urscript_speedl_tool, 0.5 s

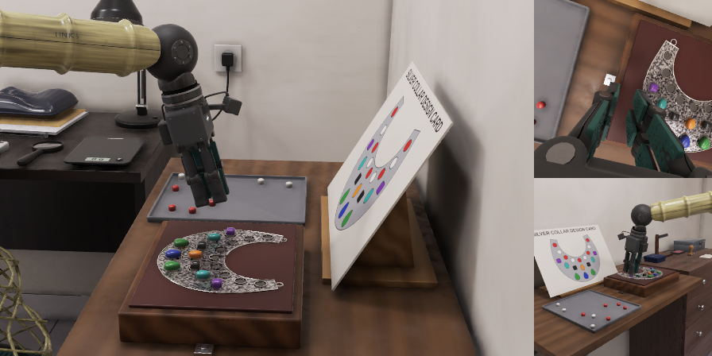R -90 430 1094, 25 97 -3, -7 -1 -100, 21. Base. Camera 1380, 0 35 94, 100 -1 0

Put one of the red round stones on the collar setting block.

speedl(in_tool([-0.079, -0.235, 0.052, 0.00, 0.00, 0.00]), a=5)
rq_move(207)
set_base([0.000, 0.000, 0.000])
